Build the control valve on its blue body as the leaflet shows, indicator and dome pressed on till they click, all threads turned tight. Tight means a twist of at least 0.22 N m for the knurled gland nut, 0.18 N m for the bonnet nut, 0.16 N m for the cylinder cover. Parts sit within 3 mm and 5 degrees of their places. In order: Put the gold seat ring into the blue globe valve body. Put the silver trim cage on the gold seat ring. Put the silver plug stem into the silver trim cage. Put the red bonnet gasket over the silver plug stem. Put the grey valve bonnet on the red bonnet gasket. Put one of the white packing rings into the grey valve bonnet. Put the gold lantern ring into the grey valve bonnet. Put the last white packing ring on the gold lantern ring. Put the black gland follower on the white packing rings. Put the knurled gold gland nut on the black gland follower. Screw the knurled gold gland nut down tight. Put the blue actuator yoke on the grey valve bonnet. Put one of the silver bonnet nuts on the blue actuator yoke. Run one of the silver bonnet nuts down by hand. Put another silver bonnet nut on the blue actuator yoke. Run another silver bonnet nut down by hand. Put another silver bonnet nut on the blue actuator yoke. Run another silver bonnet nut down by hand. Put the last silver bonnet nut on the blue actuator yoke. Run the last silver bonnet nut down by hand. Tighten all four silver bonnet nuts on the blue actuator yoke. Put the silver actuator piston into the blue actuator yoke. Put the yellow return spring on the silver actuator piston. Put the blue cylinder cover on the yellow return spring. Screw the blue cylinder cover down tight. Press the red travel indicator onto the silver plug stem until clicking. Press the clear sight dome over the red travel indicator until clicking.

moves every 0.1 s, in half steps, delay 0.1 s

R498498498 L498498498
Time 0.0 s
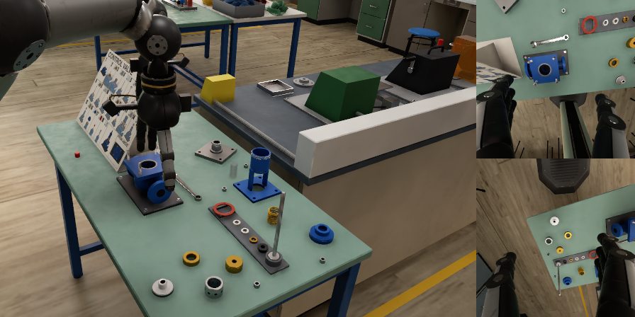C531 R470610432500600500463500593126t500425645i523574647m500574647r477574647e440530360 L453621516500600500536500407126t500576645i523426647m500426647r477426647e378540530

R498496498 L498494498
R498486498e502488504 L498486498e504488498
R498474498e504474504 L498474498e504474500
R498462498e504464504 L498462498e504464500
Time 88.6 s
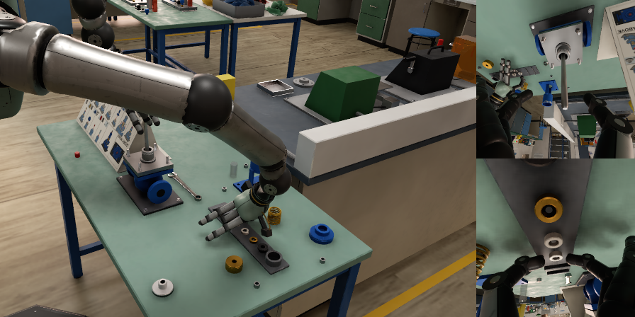C531 R511691491466586537418492444030t500475629i523602629m500523631r477603629e489576425 L448625522544590509478501598079t500554645i523397629m500457644r477397629e400520570

L484438583500560510500t500491498m500511488
L468458593502560510500t500491495m500510493e366512588
L455474594502560510500t500491492m500510497e379518564
L447486594504560510500t500491489m500510499e391522551
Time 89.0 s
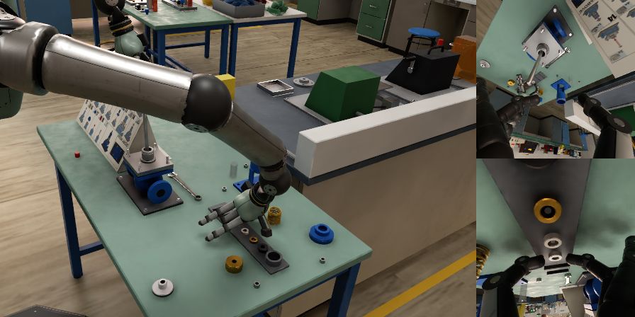C531 R511691491466586537418492444030t500475629i523602629m500523631r477603629e489576424 L445614538538592493518501598058t500546644i523397629m500470632r477397629e370519593

L443496593506560510500t500490488m500506500e410522536
L442504589508558508500t500490491m500505500e429518523
L440508587508556508500t500491495e439514515
L438512587508552506500t500493498
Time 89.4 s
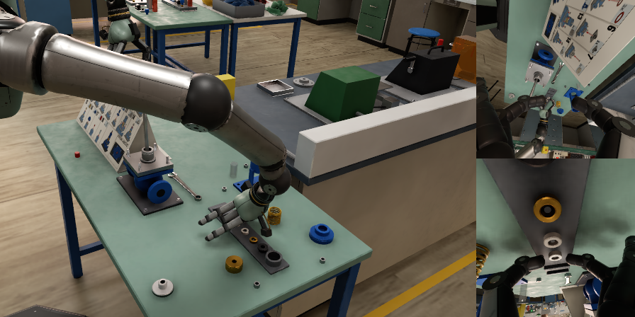C531 R511690491466586537418492444030t500475629i523602629m500523631r477603629e489576424 L432613558526595481559500581037t500533631i523397629m500478631r477397629e348524602

L438514587508544506500t500494500e455528514
L438514583506528504500t500493501
L440514581504514502500t500495499i500501501m500506497r500501501
L449512572502506502500t500499500i500499500m500500499r500499500
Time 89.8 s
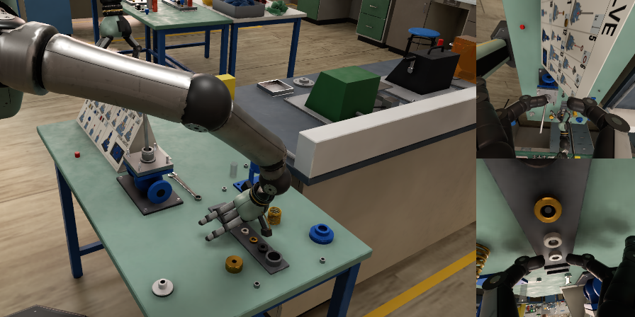C531 R511690491466586537418492444030t500475629i523602629m500523631r477603629e489576424 L417616579515596478582500557027t500525629i523397629m500480631r477397629e335530605

L461508556t500498500m500499500
L476504539
L487502521
L494500508
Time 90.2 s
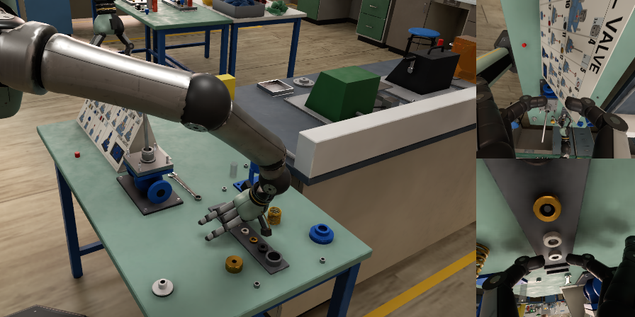C531 R511690491466587537417492444030t500475629i523602629m500523631r477603629e489576424 L410618591515596478583500556024t500523629i523398629m500480630r477398629e326534606

L496498500
hold
L498498498
R498498498
hold
